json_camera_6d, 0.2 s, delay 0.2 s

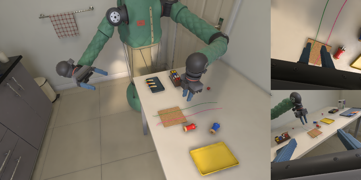R -183 -50 687, 93 30 -19, -35 66 -67, 110. L 274 36 720, 6 74 67, 36 61 -70, 26. Camera 647, -10 -73 -68
{"right": {"position": [-0.183, -0.050, 0.687], "rotation": [0.075, -0.694, -0.716, -0.347, 0.655, -0.671], "gripper": 0.110}, "left": {"position": [0.274, 0.036, 0.720], "rotation": [0.931, -0.282, 0.232, 0.361, 0.613, -0.702], "gripper": 0.026}}

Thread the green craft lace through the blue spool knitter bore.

{"right": {"position": [-0.183, -0.050, 0.687], "rotation": [0.076, -0.695, -0.715, -0.347, 0.654, -0.672], "gripper": 0.110}, "left": {"position": [0.282, 0.059, 0.744], "rotation": [0.909, -0.416, 0.017, 0.301, 0.630, -0.716], "gripper": 0.026}}
